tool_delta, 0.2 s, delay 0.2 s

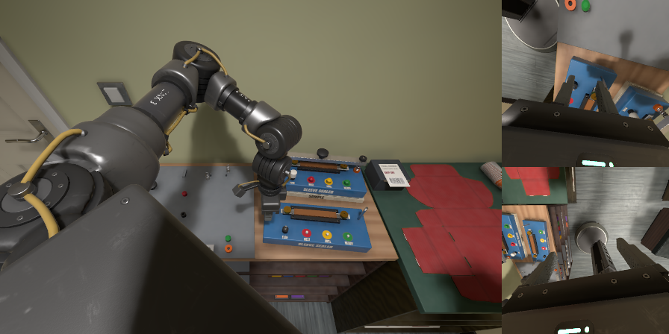R 427 230 -16, 0 100 0, 23 0 -97, 110. L 51 593 344, 1 100 0, -2 0 100, 39. Head 40 49. Camera 1594, 0 75 66, 100 0 0

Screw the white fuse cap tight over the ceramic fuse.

R500499500500500500500 L601531508500500498501
